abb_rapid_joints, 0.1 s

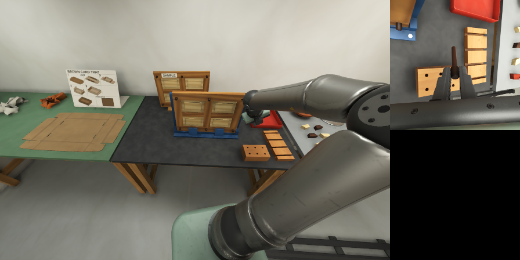R joints 86 20 73 122 114 -48 27, 450 -262 228, 23 -49 -84, -6 -87 49, 13. Torso joints 513. Base. Head -9 47. Camera 11 137 705, 67 -11 -73, -16 -99 0
MoveAbsJ [86.4,20.4,73.3,121.8,114.3,-47.8,26.9], vmax, fine, tool0;
g_MoveTo 12.5;
Set_torso [513.4];
Set_base [0.0,0.0,0.0];
Set_head [-9.1,46.9];

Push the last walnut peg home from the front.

MoveAbsJ [89.4,13.3,75.1,127.1,106.5,-38.3,34.9], vmax, fine, tool0;
g_MoveTo 0.0;
Set_base [0.0,-0.1,0.0];
